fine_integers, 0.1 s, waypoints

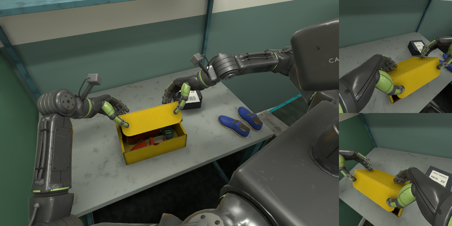R 447 -2 181, -8 66 -74, 99 -6 -16, 57, tips 16 10 125, 21 80 125, 4 82 125, -13 93 122, -27 80 109. L 491 155 180, -38 -54 -75, -90 41 16, 59, tips 16 -8 125, 21 -84 126, 4 -82 125, -12 -84 122, -27 -82 109. Base. Camera 37 305 657, 57 -42 -71, -59 -81 1
44685,-219,18108,-18650,-16460,-5422,5656,1589,955,12455,2111,8015,12547,397,8206,12517,-1272,9291,12153,-2727,8019,10917,49066,15466,17996,13793,-20192,3161,5943,1567,-836,12470,2118,-8407,12558,387,-8151,12502,-1236,-8443,12154,-2729,-8232,10930,0,0,0

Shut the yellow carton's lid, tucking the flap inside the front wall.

44080,-171,16949,-18639,-17887,-7166,4456,1509,1772,12450,2111,7468,12548,398,7726,12520,-1272,9189,12153,-2720,7551,10911,48526,15563,16793,13303,-21339,5175,4842,1571,-1558,12471,2115,-8067,12518,388,-7755,12473,-1232,-8362,12152,-2730,-7839,10932,8,-15,0
